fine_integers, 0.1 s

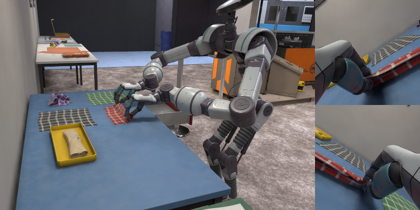R 796 -143 888, 58 -2 -81, 81 -1 58, 0, tips 21 51 152, 28 69 154, 6 65 153. L 801 85 888, 58 0 -82, -82 0 -58, 0, tips 21 -45 154, 29 -63 155, 4 -58 153. Base. Camera 1196 1431 1433, -37 -87 -33, -93 38 4
79611,-14350,88830,18727,18479,5847,0,2102,5135,15155,2829,6924,15442,551,6543,15279,80121,8491,88812,-18711,18660,-5920,0,2147,-4507,15367,2918,-6323,15507,442,-5820,15314,0,0,0

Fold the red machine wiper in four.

79415,-14414,88344,18648,18401,5945,0,2520,7661,14060,2944,4952,14625,607,5921,14924,79925,8585,88426,-18636,18582,-6026,0,2546,-7909,13905,2852,-3913,14404,674,-5026,14867,8,3,0
